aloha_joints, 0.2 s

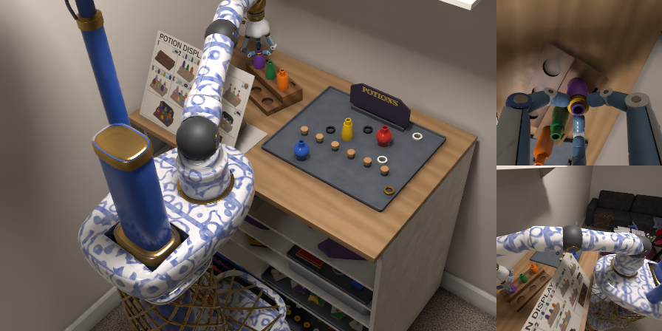R joints -31 69 -15 35 14 75 41, 649 299 108, 4 1 -100, 95 -31 3, 27, tips 0 -23 132, 18 10 132, -19 10 132. Torso joints 588. Base. Camera -718 -935 1409, 50 49 -71, 65 -76 -7
[-0.547, 1.202, -0.259, 0.610, 0.246, 1.306, 0.708, 0.19, 0.000, -0.023, 0.132, 0.018, 0.010, 0.132, -0.019, 0.010, 0.132, 0.588, 0.000, 0.000, 0.000]

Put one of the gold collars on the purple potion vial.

[-0.546, 1.203, -0.259, 0.604, 0.246, 1.310, 0.709, 0.22, 0.000, -0.025, 0.131, 0.020, 0.011, 0.131, -0.021, 0.011, 0.131, 0.588, 0.000, 0.000, 0.000]
